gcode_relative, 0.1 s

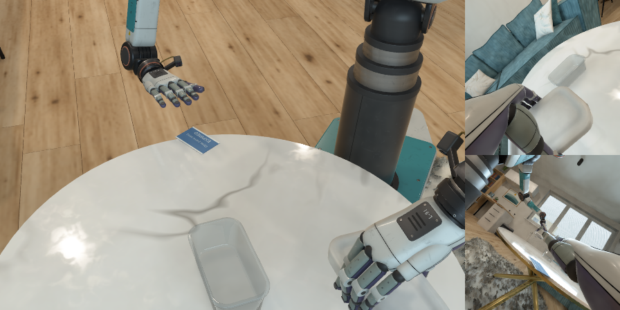R 255 -371 455, 32 61 -73, 41 60 69, 26, tips 56 104 74, 26 140 92, 4 150 97, -18 141 92, -40 120 81. L 578 143 582, 0 0 -100, -67 74 0, 93, tips 14 10 122, 21 -100 120, 4 -97 123, -12 -96 119, -28 -93 102. Camera 996 154 1097, -68 -37 -64, -48 88 0

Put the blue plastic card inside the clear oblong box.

T1 G91 G1 X0.7 Y-1.3 Z0.1 A1.5 B-1.6 C0.1 S26.5
T2 G91 G1 X0.0 Y0.0 Z0.0 A0.0 B0.0 C0.0 S77.7
